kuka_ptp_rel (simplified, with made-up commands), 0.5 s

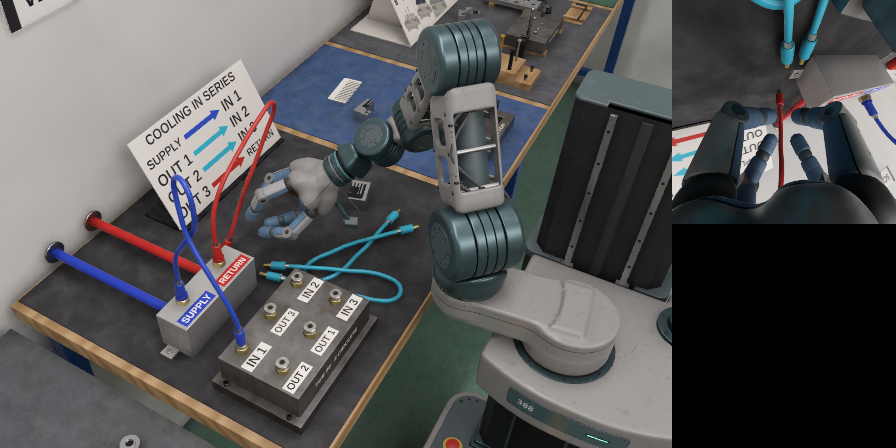R joints 83 50 21 137 -53 4 -87, 71 -564 946, 48 -65 -59, 61 -24 76, 34, tips 0 -27 158, 26 0 157, 0 26 158, -26 0 157. Torso joints 583. Base. Camera 836 32 1833, -63 -36 -69, -50 87 0

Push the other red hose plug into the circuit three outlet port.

PTP_REL {A1 0.30, A2 -0.61, A3 1.96, A4 -1.12, A5 -0.36, A6 -0.76, A7 -0.45}
